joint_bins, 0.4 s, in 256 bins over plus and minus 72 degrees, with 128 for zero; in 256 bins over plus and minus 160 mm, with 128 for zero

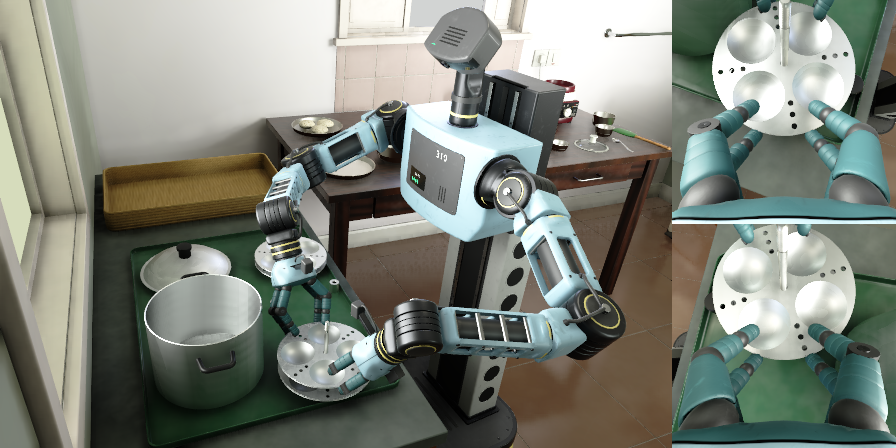R joints 70 5 -71 71 -96 70 -126, 495 143 75, -4 56 -83, 100 8 0, 50, tips 19 -33 131, 19 33 131, -19 33 131, -19 -33 131. L joints 23 64 -18 100 -82 83 -149, 471 296 75, 13 -56 -82, -98 -22 0, 50, tips 19 33 131, 19 -33 131, -19 -33 131, -19 33 131. Torso joints 587. Base. Camera 848 902 767, -42 -77 -49, -89 45 4

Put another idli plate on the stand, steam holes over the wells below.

128 129 128 129 128 128 128 114 128 128 128 128 128 128 128 128 128 128 128 128 127 129 129 127 129 128 126 115 128 128 128 128 128 128 128 129 128 128 128 128 128 128 128 128
